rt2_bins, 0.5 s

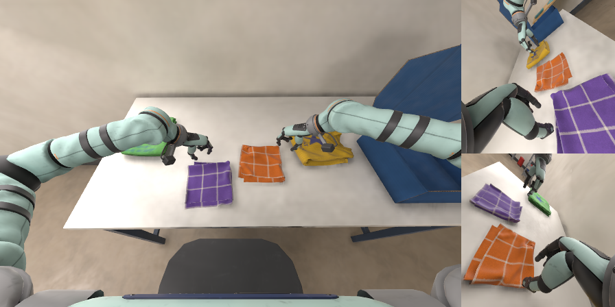R 478 -202 122, 0 0 -100, 50 87 0, 22, tips 13 15 105, 13 63 105, 5 37 63. L 438 99 123, 0 0 -100, -50 87 0, 22, tips 13 -16 104, 13 -63 105, 6 -37 63. Base. Head 0 48. Camera 131 0 566, 58 0 -82, 0 -100 0

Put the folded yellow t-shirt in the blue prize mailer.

0 128 127 128 128 128 128 182 128 128 128 128 128 128 128 128 128 128 126 128 128 128 128 185 128 128 128 128 128 128 128 128 128 165 38 128 128 128
